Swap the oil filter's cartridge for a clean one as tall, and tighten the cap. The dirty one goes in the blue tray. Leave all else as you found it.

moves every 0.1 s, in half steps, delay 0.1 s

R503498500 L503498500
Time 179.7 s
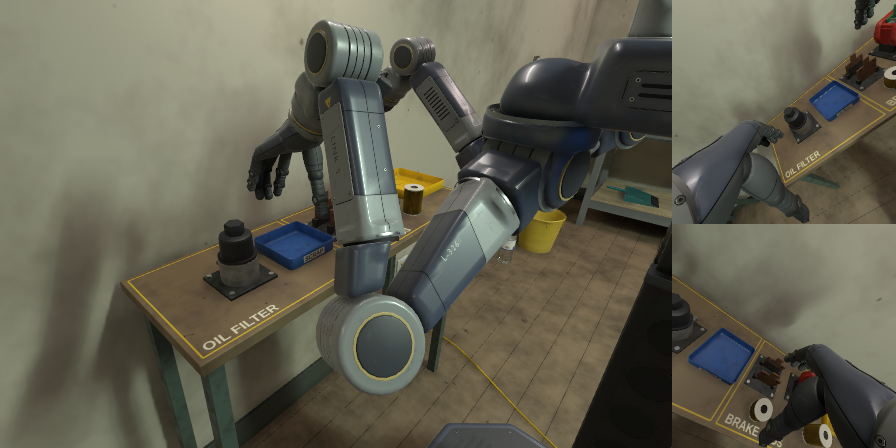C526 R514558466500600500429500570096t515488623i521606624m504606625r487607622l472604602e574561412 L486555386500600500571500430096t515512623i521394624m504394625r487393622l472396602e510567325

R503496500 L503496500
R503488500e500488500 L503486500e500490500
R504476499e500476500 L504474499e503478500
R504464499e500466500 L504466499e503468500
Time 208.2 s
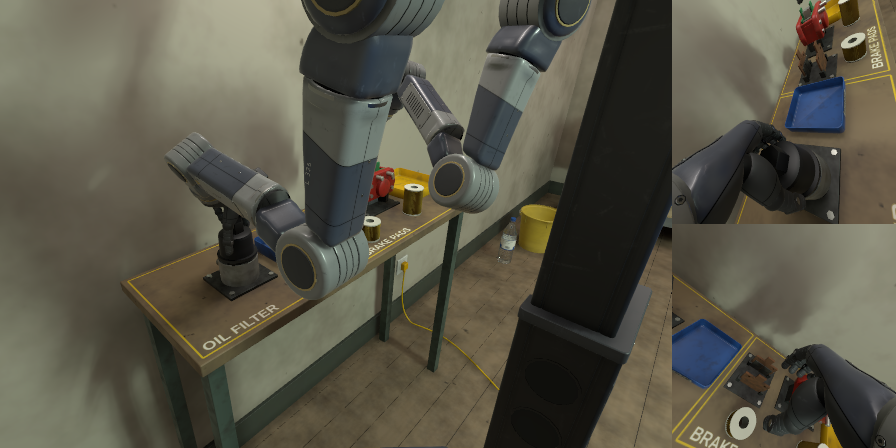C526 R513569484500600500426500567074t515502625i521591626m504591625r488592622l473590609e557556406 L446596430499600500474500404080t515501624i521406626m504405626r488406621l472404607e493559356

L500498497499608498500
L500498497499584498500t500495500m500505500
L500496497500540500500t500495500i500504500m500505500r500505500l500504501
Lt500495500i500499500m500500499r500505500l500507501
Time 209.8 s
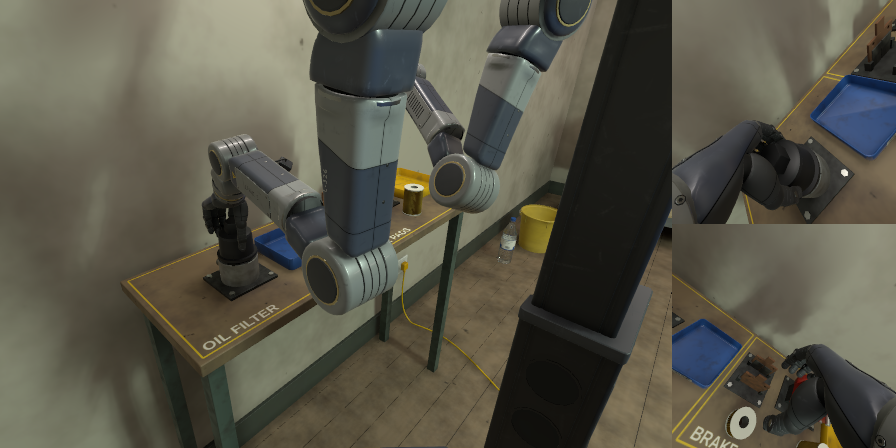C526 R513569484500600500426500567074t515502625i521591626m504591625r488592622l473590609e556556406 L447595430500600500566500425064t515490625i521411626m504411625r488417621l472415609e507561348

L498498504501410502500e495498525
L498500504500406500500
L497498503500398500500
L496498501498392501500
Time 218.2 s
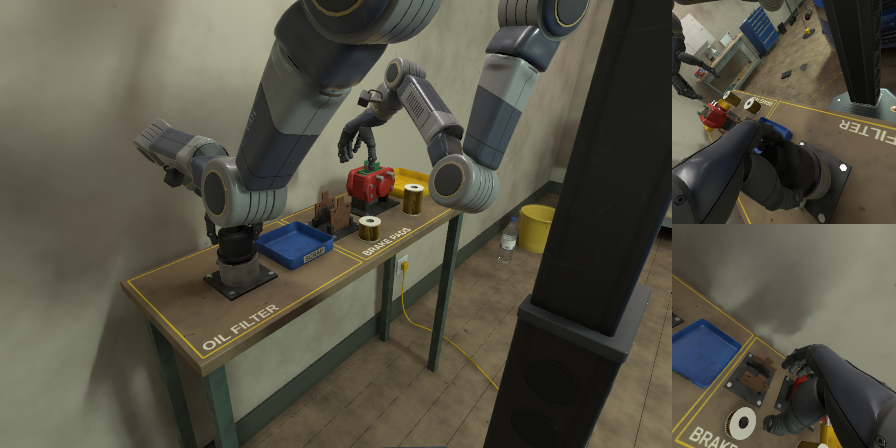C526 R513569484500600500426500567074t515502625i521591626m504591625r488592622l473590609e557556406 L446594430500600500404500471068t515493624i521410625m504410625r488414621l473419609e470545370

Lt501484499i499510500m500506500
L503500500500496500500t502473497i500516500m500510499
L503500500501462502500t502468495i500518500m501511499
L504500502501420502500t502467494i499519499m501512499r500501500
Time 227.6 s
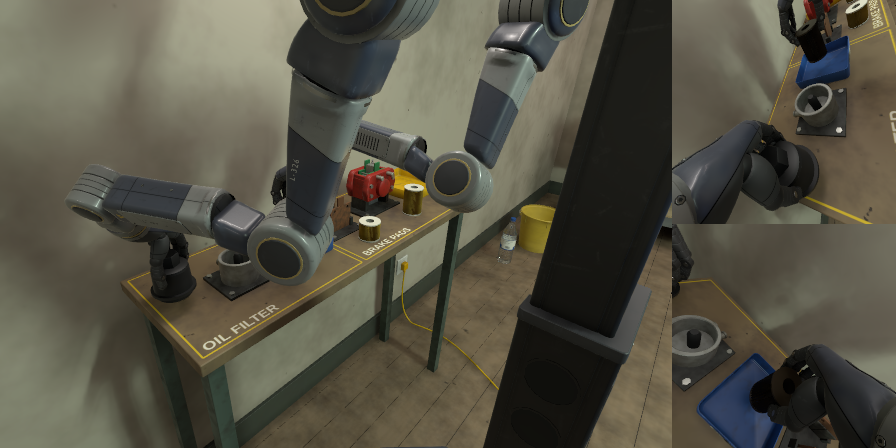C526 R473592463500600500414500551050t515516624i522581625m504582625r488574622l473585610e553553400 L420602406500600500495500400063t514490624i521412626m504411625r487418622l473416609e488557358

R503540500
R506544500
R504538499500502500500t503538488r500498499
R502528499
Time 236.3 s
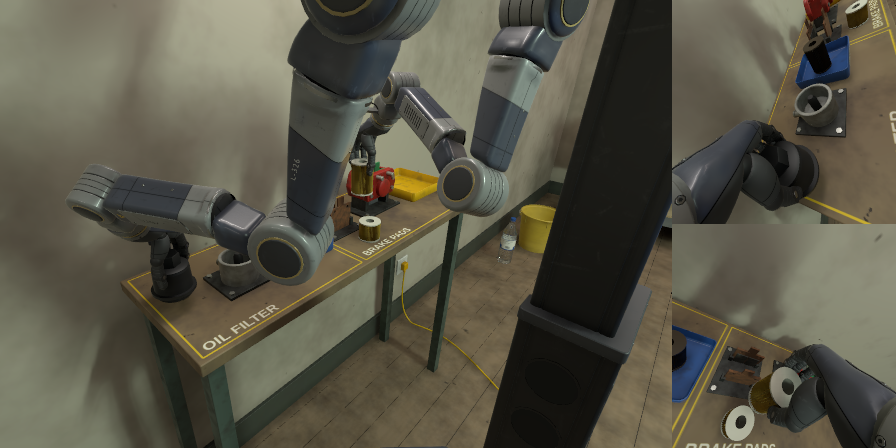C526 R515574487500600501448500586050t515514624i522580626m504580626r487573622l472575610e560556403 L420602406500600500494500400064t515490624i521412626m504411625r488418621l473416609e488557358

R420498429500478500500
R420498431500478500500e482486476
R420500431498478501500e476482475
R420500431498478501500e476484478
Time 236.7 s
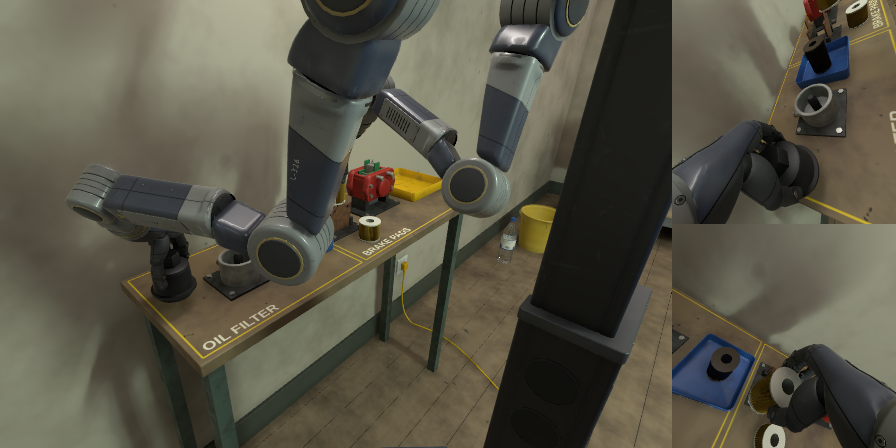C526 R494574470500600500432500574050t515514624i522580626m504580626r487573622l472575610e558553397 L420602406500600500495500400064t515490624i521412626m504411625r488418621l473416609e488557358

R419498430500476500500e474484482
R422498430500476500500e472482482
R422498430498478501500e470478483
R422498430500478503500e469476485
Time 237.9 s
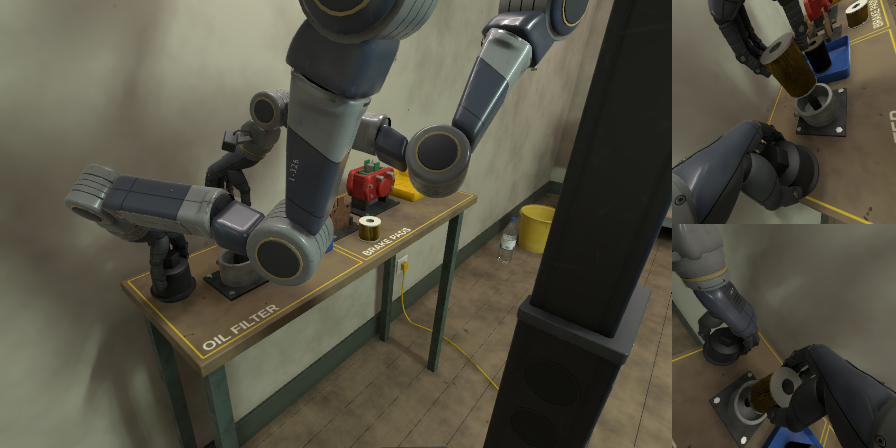C526 R445581430500600500407500536050t515514624i522580626m504580626r487573622l472575610e541542391 L420602406500600500495500400064t515490624i521412626m504411625r488418621l473416609e488557358

R507508502
hold
hold
hold
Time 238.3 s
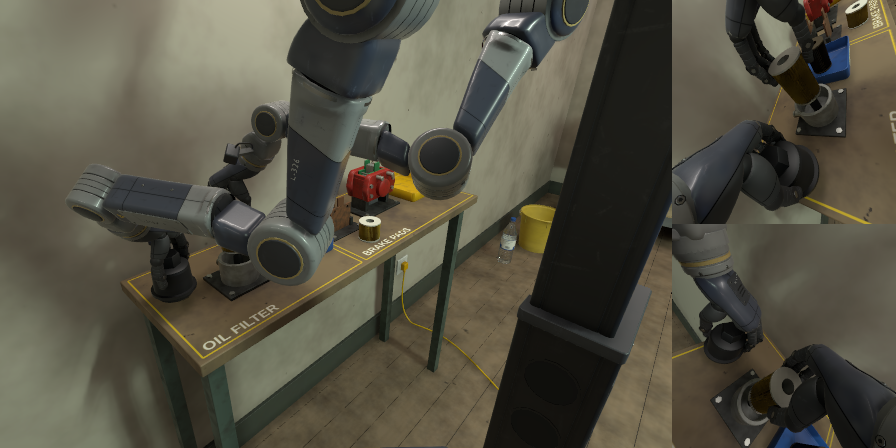C526 R446584430500600500407500536050t515514624i522580626m504580626r487573622l472575610e542542391 L420602406500600500494500400064t515490624i521412626m504411625r488418621l473416609e488557358

hold
hold
R504498502 Lt503467494m500511499
hold
hold
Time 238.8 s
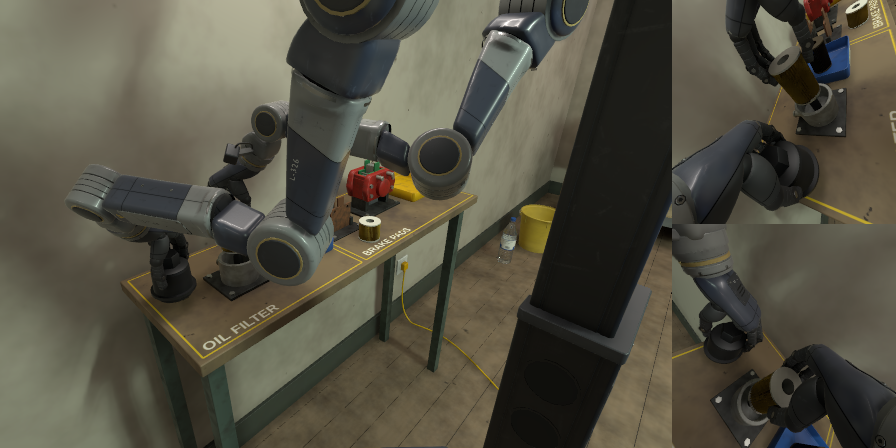C526 R446584430500600500407500536050t515514624i522580626m504580626r487573622l472575610e542542391 L420602406500600500495500400064t516491624i521412626m504411625r488418621l473416609e488557358

hold
R506512500t504539488i498476494m501486496 Lt501467494r501503500
R508526501t505541487i498475494m501485496
R508530501t505543486i498473494m501483496r500498500l500498500
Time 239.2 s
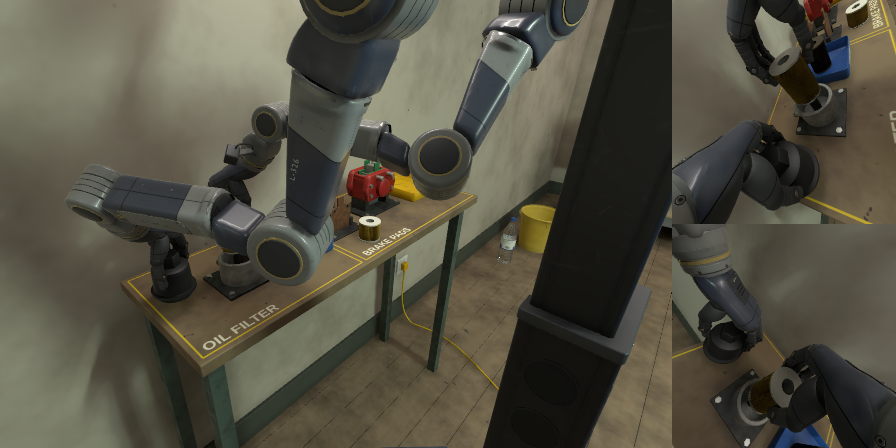C526 R446586430500600500407500536050t515515624i521580625m504579625r487573622l472575610e543544392 L420602406500600500495500400063t516490625i521412626m504411625r488418621l473416609e488557358

R504530499
R503534500500500500500
R504540499
R506544500 Lt500467494
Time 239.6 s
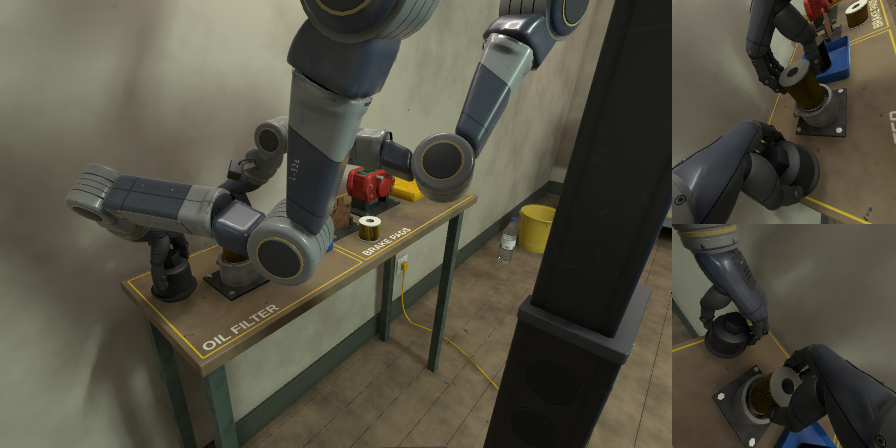C526 R446591430500600500407500536049t516515625i520580625m503579625r487571622l472573610e543545393 L420602406500600500494500400063t516490625i521412626m504411626r488418621l473416609e488557358

R504542502
R504536502t502543486
R506530500
R504520499
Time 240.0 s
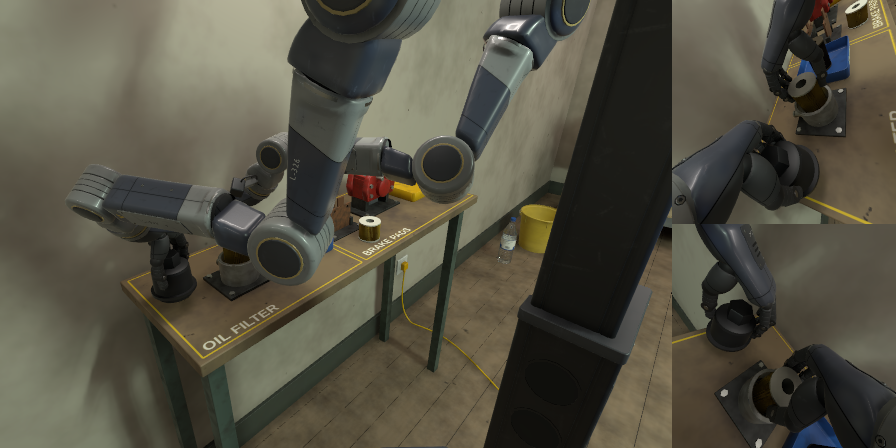C526 R446599430500600500407500536049t516514625i520580625m503579625r487571622l472573610e544546395 L420602406500600500495500400063t516490624i521412626m504411626r488418621l473416609e488557358

hold
hold
hold
R506510500t500523495i500486498m501492498
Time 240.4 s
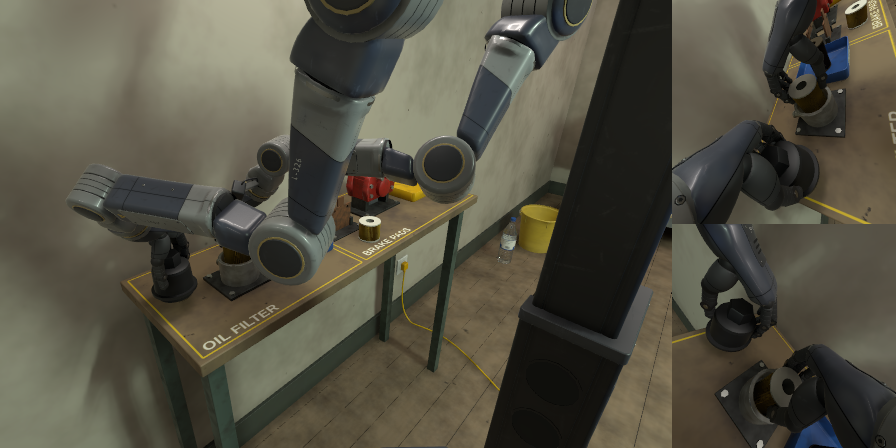C526 R446599430499600500407499537049t516514625i520580625m503579625r487571622l472573610e544546395 L420602406500600500494500400063t516490624i521412626m504411626r488418621l473416609e488557358

R506504500t500501500i500500501m500500501e498498494 Lt499467494
R506502500t500498500i500501500m500501500r500502500l500502500
R506500500t500498500i500503500m500503500r500503500l500503500
Rt500498500i500504500m500504500r500505500l500505500
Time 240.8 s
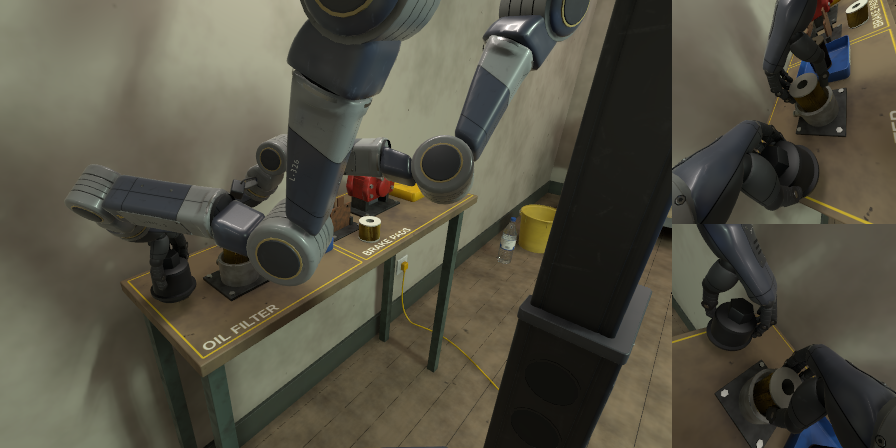C526 R446599430500600500407500536054t516512624i520581626m503580626r487572622l472574610e544546394 L420602406500600500495500400064t514491624i521412626m504411626r488418622l473416609e488557358

R504492499t500492500i500508500m500508500r500512500l500512500
R504472499t500487500i500513500m501513500r500518500l500518498
R504448502t500490500i501508500m501509500r500516500 L503494500
R513430510500502500500t499496500i501503500 L503474500500494500500
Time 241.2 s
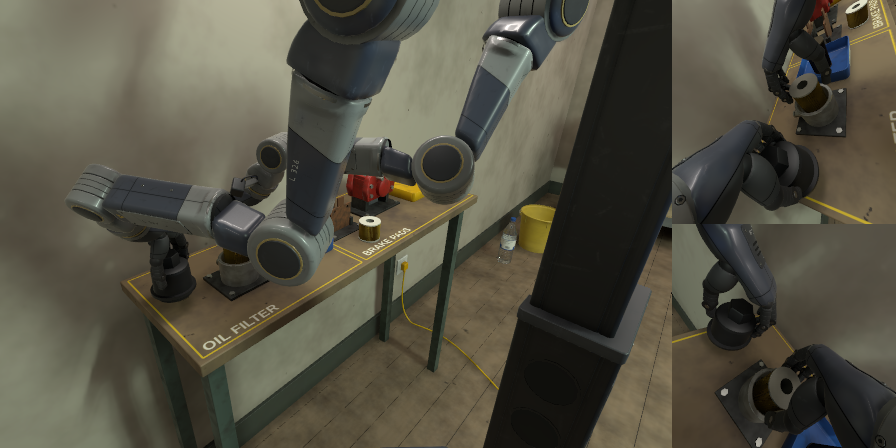C526 R447595430500600500407500536074t516502625i520592626m503591626r487587622l472590609e544545393 L420602406500600500494500400064t514491624i521412626m504411626r488418622l473416609e488557358

R527424519500504500500 L503446500500488500500
R551442538500506500500e513504494 L503422500500480500500t502467494
R571466555500510500500e525514502 L507406502500472500500
R579478561500512500500e531522508 L515402511500456500500
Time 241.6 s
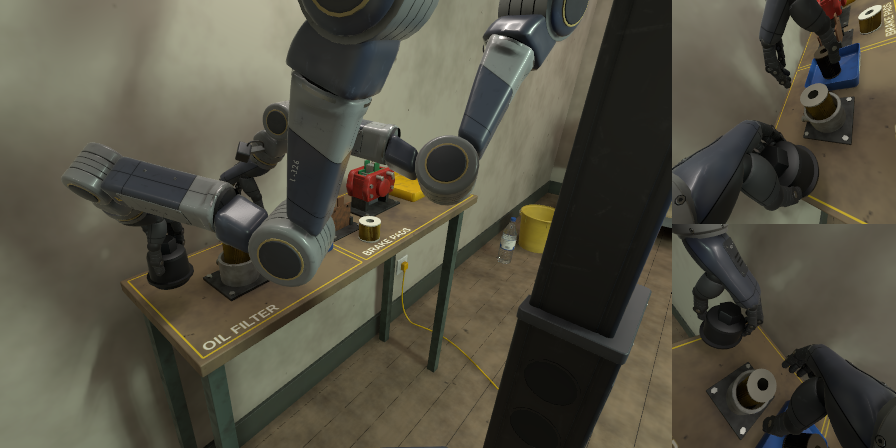C526 R454582436500600500408500540077t515501625i521593626m504593626r487592622l472594608e548547392 L420589406500600500507500400064t514491624i521412626m504411626r488418622l473416609e489557358

R580480563500512500500e529522512 L524412522500440500500
R580482563499512498500 L536442533500424500500
R580482563500512497500 L545472540500414500500
R579482561502512499500 L548490543500412500500
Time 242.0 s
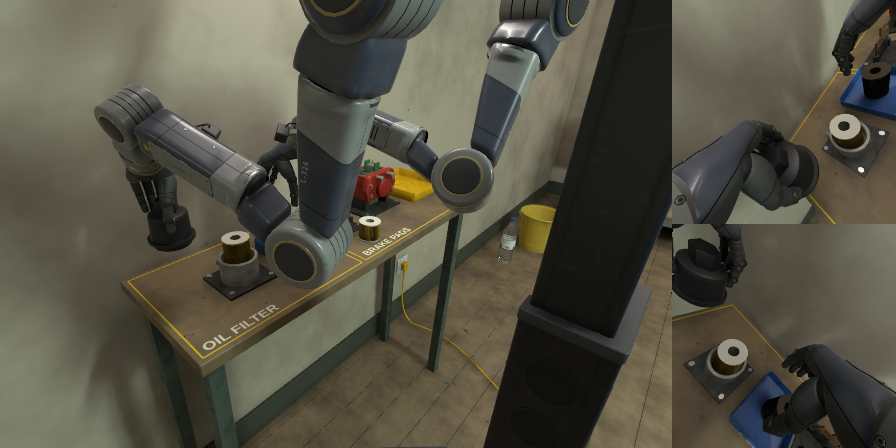C526 R472578450500600500413500548077t515501625i521593626m504593626r487592622l472594608e555552396 L426573412500600499554500416064t514491624i521412626m504411626r488418622l473416609e498560357

R576482558500512500500e519512516 L549496545500414500500
R576482558500512500500e512510514 L547498546501412502500
R576482561500512500500e508510519 L546498545501410502500
R577482563499512498500e505508522 L546498545500410500500
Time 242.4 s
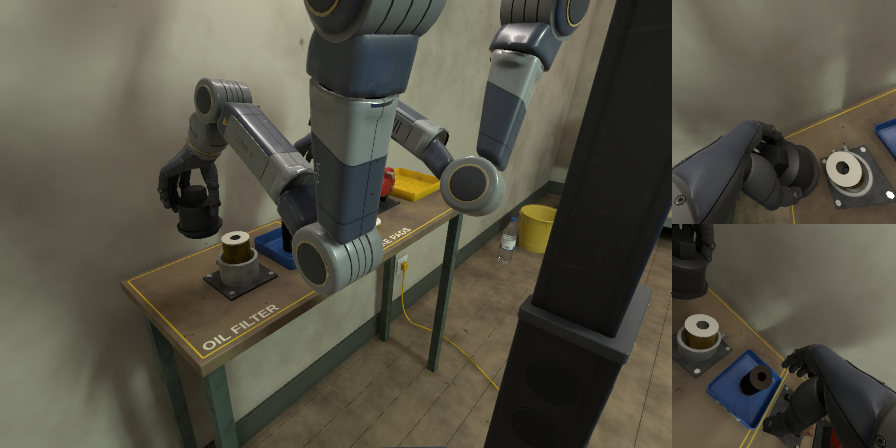C526 R489574464500600500417499556077t515501625i521593626m504593626r487592622l472594608e559555400 L437573422500600500595500467064t514491624i521412626m504411626r488418622l473416609e502560360

R579480561499512498500e501506523 L545498543500412500500
R578480560500512500500e497504521 L534508531501422502500
R574482555500512500500e488502520 L521518519501434502500
R559486541500510500500e486500517 L511532507502440499500
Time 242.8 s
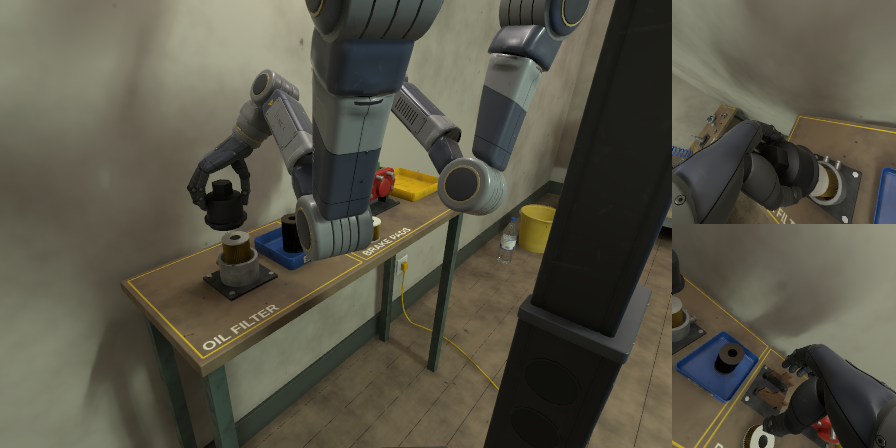C526 R506569478499600500423500564077t515501625i521593626m504593626r487592622l472594608e559556405 L445574430499600500596501529064t514491624i521412626m504411626r488418622l473416609e501555373

R542490530502506499500 L503542500502444499500
R521494516502504499500 L500546497500446500500
L500544497500448500500
R502498499500500500500 L502536499500456500500
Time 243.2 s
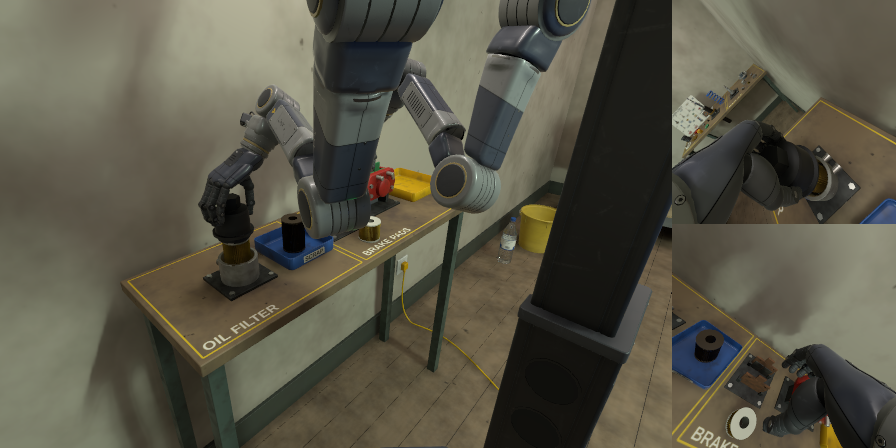C526 R513568484500600500426500567077t515501625i521593626m504593626r487592622l472594608e557556406 L446584431500600500575501566064t514491624i521412626m504411626r488418622l473416609e500551381

L500526497500464500500t503467494
L500516497500472500500
L500510497500478500500
R502500496 L500508497501480502500
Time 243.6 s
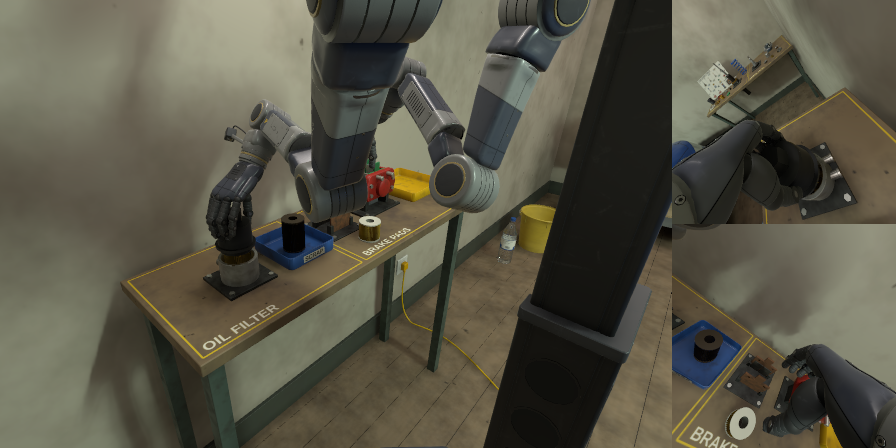C526 R513568484500600500426500567077t515501625i521593626m504593626r487592622l472594608e557556407 L446589431500600499557501582064t515491624i521412626m504411626r488418622l473416609e499549385

L500508497501480502500
L502508499502482499500
L502510499502482499500
L502508499500480500500
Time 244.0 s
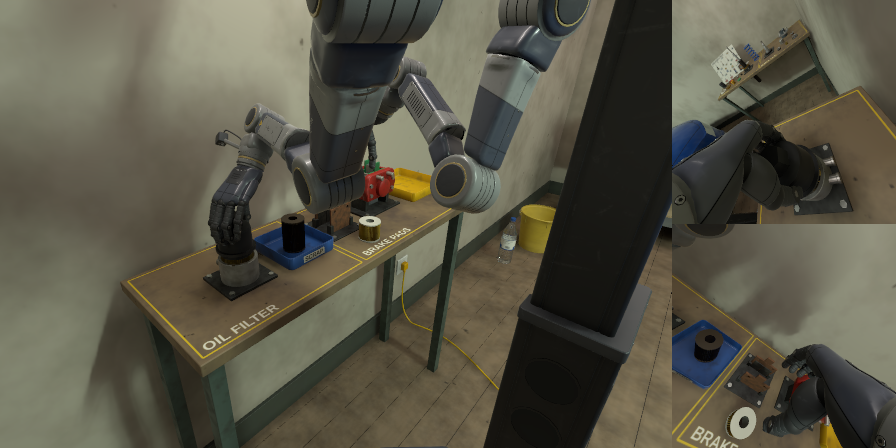C526 R513568484500600500426500567077t515501625i521593626m504593626r487592622l472594608e557556407 L446592431500600500542500591064t516491625i521412626m504411626r488418622l473416609e498546389

L500508497500480500500
L500508497500480500500
L502508496500482500500t500467494
L502506496500488500500
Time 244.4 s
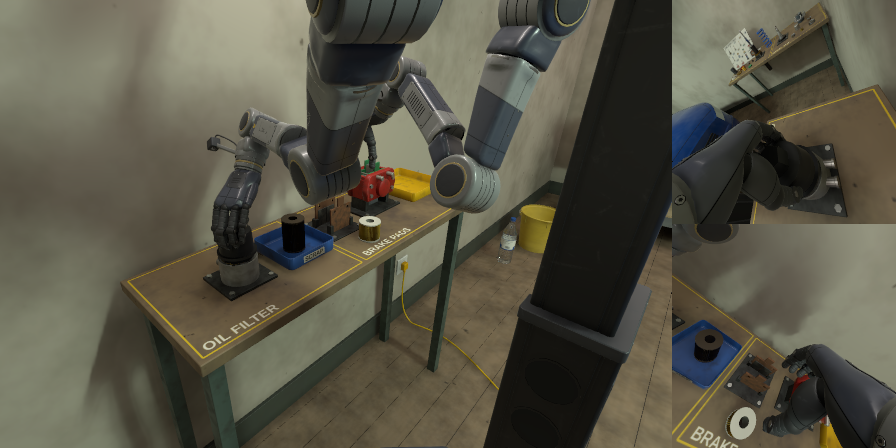C526 R513568484500600500426500567077t515501625i521593626m504593626r487592622l472594608e557556407 L446594431500600500529500596063t515491624i521413626m504412626r488418621l473416609e496544392

hold
L505506496t505467494i498517499r500504500
hold
Lt507467494
hold
R500498497
R499498496
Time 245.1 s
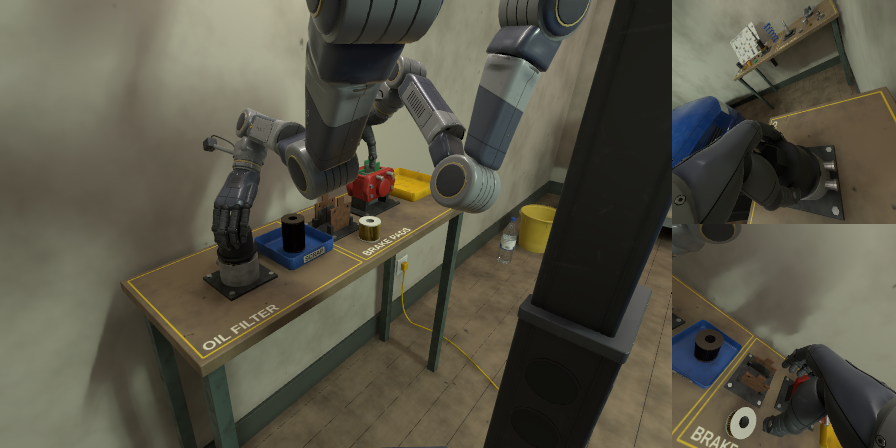C526 R513568484500600500426500567077t515501625i521593626m504593626r487592622l472594608e557556407 L445594431499600500524500597063t512491624i522413626m504411626r488417621l473416609e496543393

hold
Lt508466494i497517499
R502500499
hold
L505506496500518500500
L505508496500562500500
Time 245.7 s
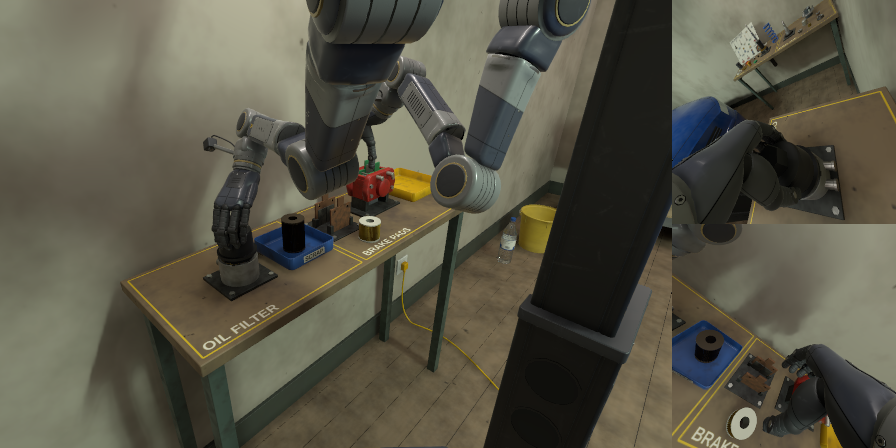C526 R513568483500600500426500567077t515501625i521593626m504593626r487592622l472594608e557556406 L445594431499600500527500596064t513491624i521413626m504411626r488417622l473416609e497544392

L505508496500596497500
L503508497499608498500
L503508497500610500500t500467493i500518499r500501500
L503508497500610500500
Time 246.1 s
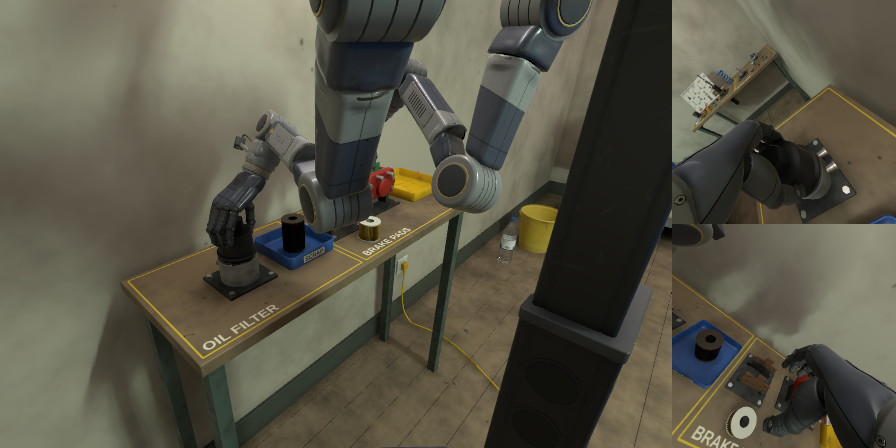C526 R513568483500600500426500567077t515501625i521593626m504593626r487592622l472594608e557556406 L446594431500600500583500556063t519490625i519412625m503412625r488419622l473416609e502556372

L503508497498612501500
L505508496497612500500t498467494r501500500
L503508495499608498500
L503508495500600500500
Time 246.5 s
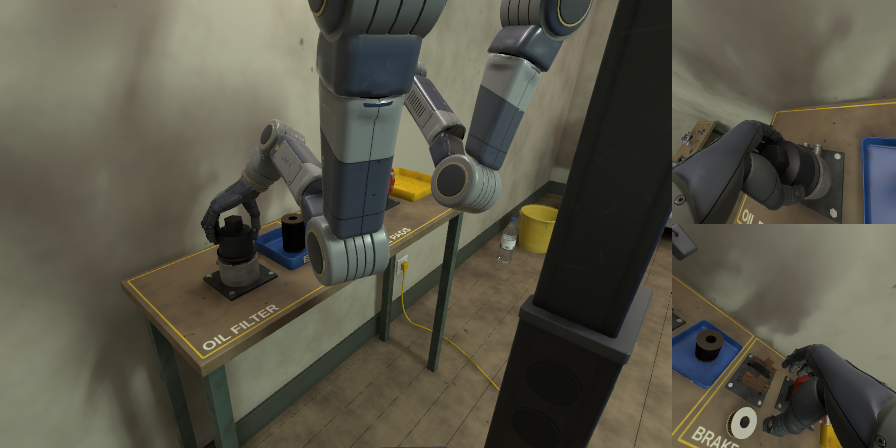C526 R513568483500600500426500567077t515501625i521593626m504593626r487592622l472594608e557556406 L447594431500600499597500476063t518490624i520412625m503412625r488418622l473416609e506561353

L503508495500594500500t498467494m502510499r500503500
L500508494500592500500
L500508494500590500500
L502508496500592500500t497467494r500501500
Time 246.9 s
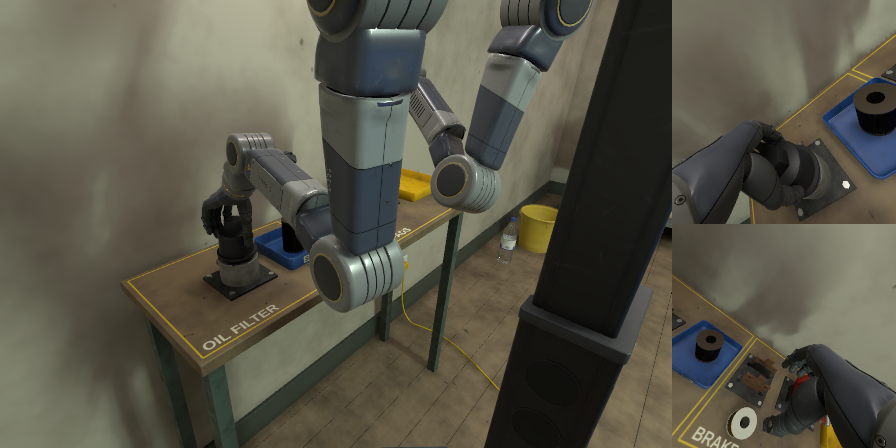C526 R513568483500600500426500567077t515501625i521593626m504593626r487592622l472594608e557556406 L447594430500600500558500419063t517491625i520412625m503412625r488419622l473416609e507561350

L500508494500596500500e458496525
L500508494500600500500e441490532
L499508496498606501500t498467493r501503500
L499508496498610501500
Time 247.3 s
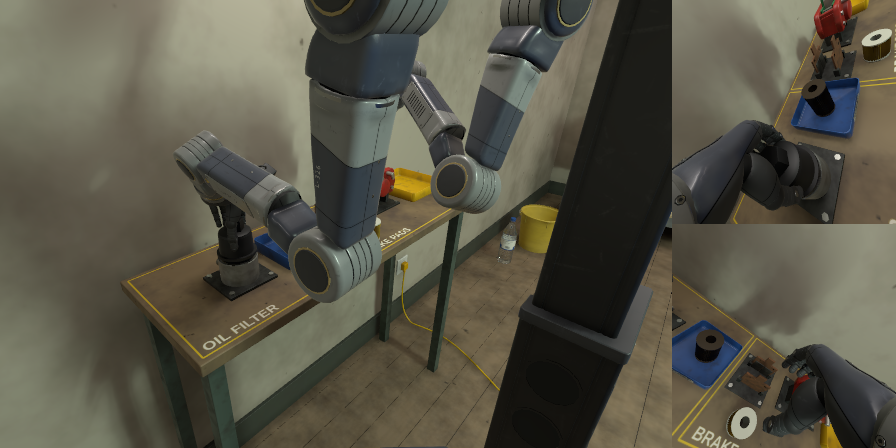C526 R513568483500600500426500567077t515501625i521593626m504593626r487592622l472594608e557556406 L447594430500600500489500401063t516491624i520412625m504412625r488418622l473416609e495559357

L497508497500612500500
L497508497499612498500t498480498i500511500m501506500r500502500
L499508498497610500500t500497500i500502500m500501500r500501500
L499508498498592501500t500501500i500499500m500499500r500499500l500499500
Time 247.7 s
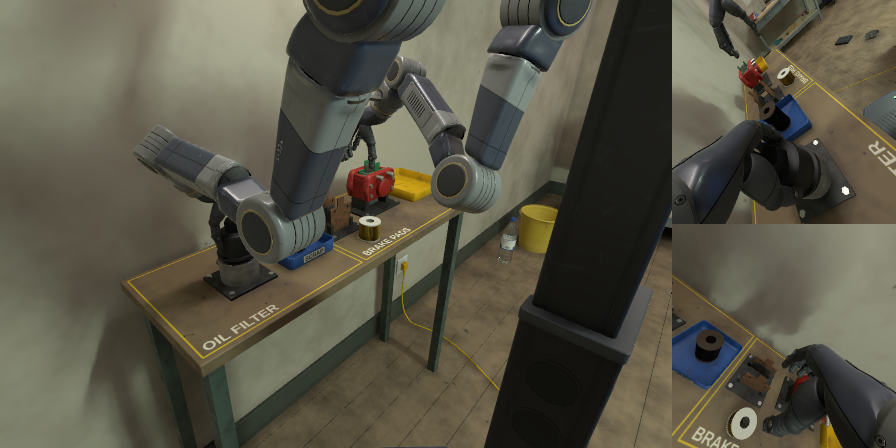C526 R513568483500600500426500567077t515501625i521593626m504593626r487592622l472594608e557556406 L446595429500600500419500442064t516491624i521412625m504411625r488418622l473416609e476549369

L500506497500550500500t500502500i499498500m500498500r500497500l500497500
L500504497500516500500t499503500i499497500m500497500r500496500l501498500
Lt499508500i500495500m500494500r500491500l500493499
Lt499510500i500492500m500492500r500490500l500491498
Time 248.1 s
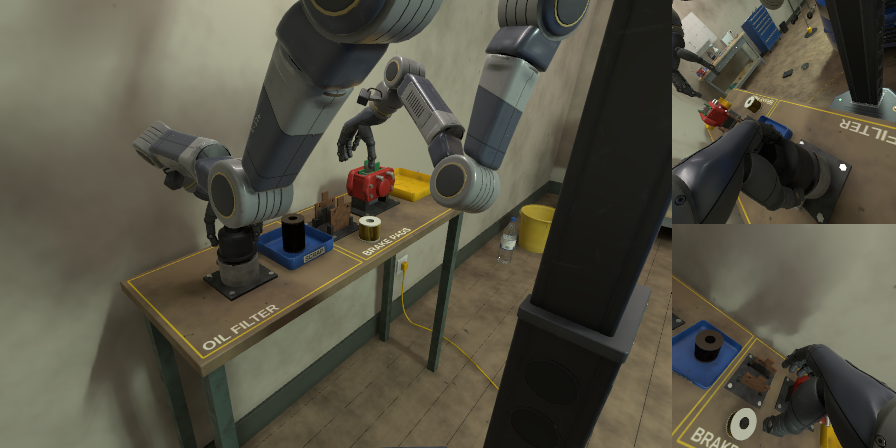C526 R513568484500600500426500567077t515501625i521593626m504593626r487592622l472594608e557556406 L446596430500600500404500471071t516494624i520408625m504408625r488415622l473414609e472546372

Lt499506500i501494500m500495500
L504498499500498500500i501500500m500501500l500496498
L504500499500464500500i500504500
L506500500500420500500
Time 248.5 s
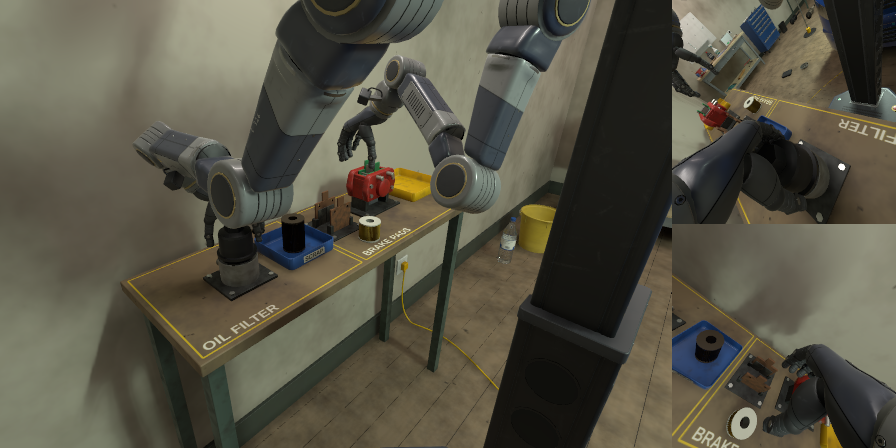C526 R513568483500600500426500567077t515501625i521593626m504593626r487592622l472594608e557556406 L446595429500600500406500466083t515502624i521403625m504404625r488406622l473406608e474548370

L504498499501396502500t500499500
L504496499501392502500
L506498500500392500500
L504500502500392500500
